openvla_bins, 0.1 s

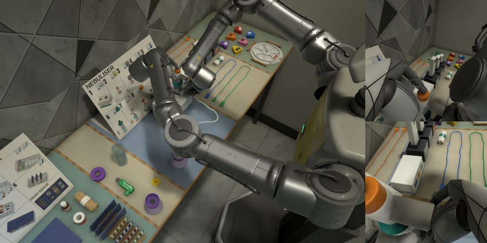R 2 -137 1323, -66 41 63, 54 -32 78, 0, tips 18 38 122, 23 61 123, 7 49 68, -11 47 60. L -22 -206 1198, 61 38 70, 12 83 -55, 38, tips 12 -13 134, 16 -89 136, 7 -47 80, -11 -44 72. Base. Camera 1915, 2 -59 -81

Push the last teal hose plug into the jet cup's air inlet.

127 128 128 128 128 128 0 129 128 128 128 128 128 128 128 128 128 128 128 128 128 128 128 128 128 93 128 128 128 128 128 128 128 128 128 128 128 128 128 128 128
